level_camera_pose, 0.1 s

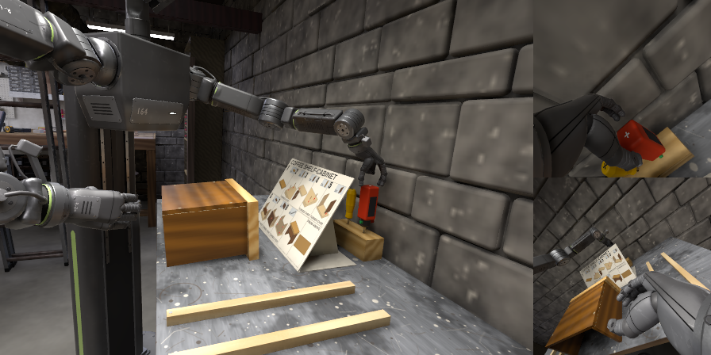R -268 157 539, -10 22 97, 99 13 7, 30, tips 12 18 104, 18 61 105, 3 61 106, -10 62 102, -23 63 92. L 335 169 899, 0 100 0, -93 0 -36, 61, tips 12 -3 104, 20 -75 105, 5 -76 105, -8 -34 55, -18 -33 50. Base. Camera 406, 1 19 98, 100 -5 0
R433539385490522597599513507030t500500500i500500500m500500500r500500500l500500500 L584542475500600500407500464061t500500500i500500500m500500500r500500500l500500500 B500500500

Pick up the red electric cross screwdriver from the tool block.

Ri500501500m500501500 L584550475500600500407500464060r500500501l499500500
